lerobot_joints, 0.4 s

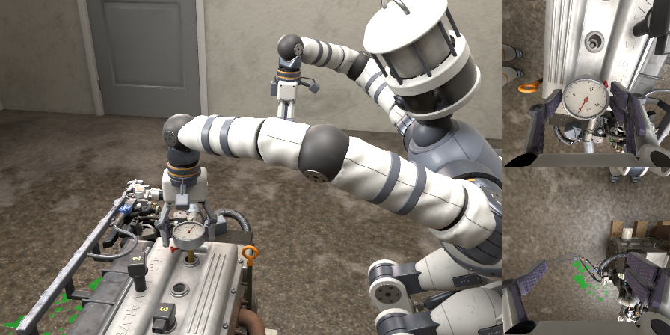R joints 163 60 81 103 -70 -105 44, 440 -301 712, 0 0 -100, 0 100 0, 120. L joints 158 6 40 47 -38 -80 -54, 613 135 639, 0 0 -100, 98 21 0, 79. Torso joints 152. Camera 397 816 1167, 11 -88 -46, -99 -13 1
{"right_j1.pos": 162.9, "right_j2.pos": 60.4, "right_j3.pos": 81.1, "right_j4.pos": 102.7, "right_j5.pos": -70.1, "right_j6.pos": -105.1, "right_j7.pos": 43.8, "right_grip.pos": 100, "left_j1.pos": 158.0, "left_j2.pos": 5.5, "left_j3.pos": 40.3, "left_j4.pos": 47.1, "left_j5.pos": -38.0, "left_j6.pos": -80.4, "left_j7.pos": -53.7, "left_grip.pos": 66, "t1.pos": 151.6}

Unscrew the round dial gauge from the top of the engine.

{"right_j1.pos": 163.0, "right_j2.pos": 60.4, "right_j3.pos": 81.1, "right_j4.pos": 102.7, "right_j5.pos": -70.0, "right_j6.pos": -105.2, "right_j7.pos": 43.8, "right_grip.pos": 100, "left_j1.pos": 155.8, "left_j2.pos": 8.1, "left_j3.pos": 48.8, "left_j4.pos": 47.7, "left_j5.pos": -46.8, "left_j6.pos": -82.7, "left_j7.pos": -104.8, "left_grip.pos": 66, "t1.pos": 151.4}
